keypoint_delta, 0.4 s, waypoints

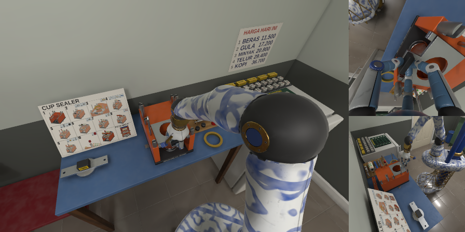R 8 599 409, -7 98 16, -37 -18 91, 8, tips 0 -16 145, 5 8 144, -6 8 144. Base. Camera 1540, 0 72 69, 100 0 0

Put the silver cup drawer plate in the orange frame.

R501503499500500497496498507t500524486i479482480m521482481
